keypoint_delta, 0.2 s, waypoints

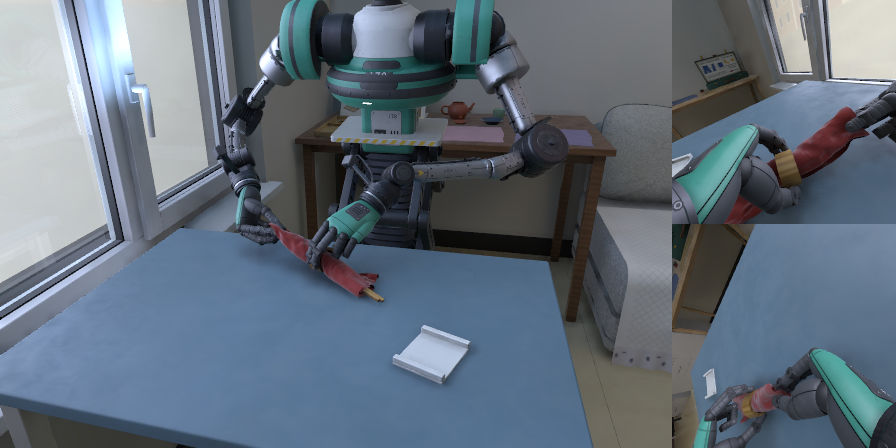R -136 414 949, 81 22 -54, -52 71 -48, 0, tips 16 36 126, 24 50 126, 7 50 127, -10 43 56, -22 42 51. L -38 444 885, -45 89 4, 53 23 82, 46, tips 15 -16 124, 23 -77 125, 7 -77 125, -10 -42 56, -22 -42 51. Base. Camera 478, -1 39 92, 100 3 0

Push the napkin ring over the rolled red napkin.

R501501501501499500500498500t501515495i498493497m499491495r500500500l500500500 L500500499491497489507504513t501486498i499508499m500507499r500500500l500500500 B500500500
